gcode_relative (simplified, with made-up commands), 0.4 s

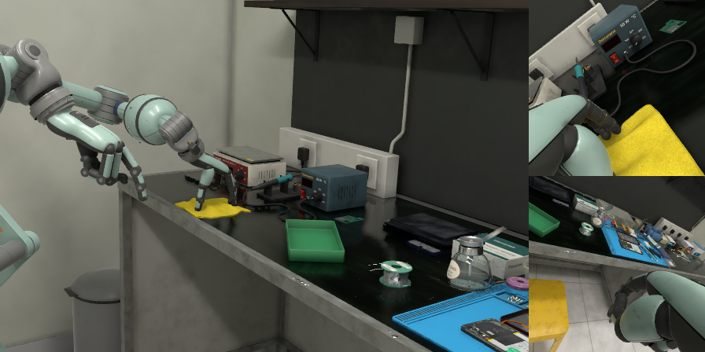R 488 -187 192, 1 0 -100, 100 9 1, 0, tips 33 78 94, 29 109 121, 5 40 64, -10 38 59. L 504 419 18, 0 1 -100, -66 -75 -1, 84, tips 15 3 126, 24 -96 127, 6 -97 126, -10 -41 66. Camera 911 -1066 460, -18 95 -23, 98 20 4

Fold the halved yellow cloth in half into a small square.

T2 G91 G1 X0.0 Y0.0 Z0.0 A0.0 B0.0 C0.0 S96.0
T2 M100 (thumb) 0.1 5.0 -2.3
T2 M100 (index) -0.2 -2.9 -1.0
T2 M100 (middle) 0.0 -5.4 -1.1
